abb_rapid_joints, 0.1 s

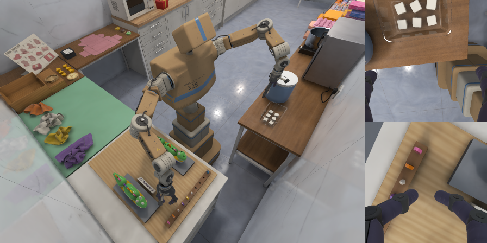R joints 105 58 -124 60 -67 4 -116, 433 -623 946, 13 -23 -97, -87 -50 0, 21, tips 0 -19 145, 0 19 146. L joints 123 38 -126 88 -76 25 -134, 430 358 1042, 0 0 -100, 0 -100 0, 126, tips 0 75 146, 0 -74 147. Torso joints 544. Base. Camera 701 -684 1915, -47 40 -79, 70 71 -7
T_ROB_R: MoveAbsJ [104.7,57.8,-123.8,60.2,-67.3,3.7,-116.1], vmax, fine, tool0;
T_ROB_R: g_MoveTo 20.8;
T_ROB_R: Set_thumb [0.0,-18.6,145.5];
T_ROB_R: Set_index [0.0,18.8,146.1];
T_ROB_L: MoveAbsJ [123.3,38.1,-126.4,88.5,-75.6,25.4,-134.5], vmax, fine, tool0;
T_ROB_L: g_MoveTo 126.1;
T_ROB_L: Set_thumb [0.0,74.6,146.0];
T_ROB_L: Set_index [0.0,-74.1,146.5];
Set_torso [544.2];
Set_base [0.0,0.0,0.0];

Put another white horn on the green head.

T_ROB_R: MoveAbsJ [104.8,57.9,-123.8,60.4,-67.4,3.5,-116.0], vmax, fine, tool0;
T_ROB_R: Set_thumb [0.0,-18.7,145.5];
T_ROB_R: Set_index [0.0,18.9,146.1];
T_ROB_L: MoveAbsJ [123.3,38.0,-126.5,88.4,-75.6,25.5,-134.6], vmax, fine, tool0;
Set_base [-2.4,-13.3,4.0];
